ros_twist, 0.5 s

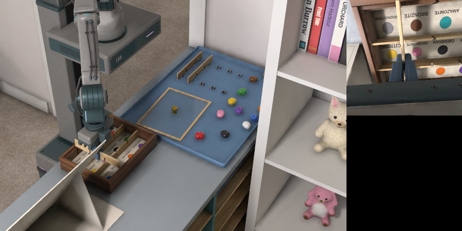R 426 -503 63, -3 0 -100, -1 100 0, 3. Base. Camera 1302 -1418 1291, -42 63 -65, 84 55 0

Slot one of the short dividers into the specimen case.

twist: {linear: {x: -0.002, y: 0.001, z: -0.012}, angular: {x: 0.00, y: -0.02, z: 0.00}}
gripper: {position: 0.000}
cmd_vel: {linear: {x: 0.000, y: 0.000}, angular: {z: 0.000}}
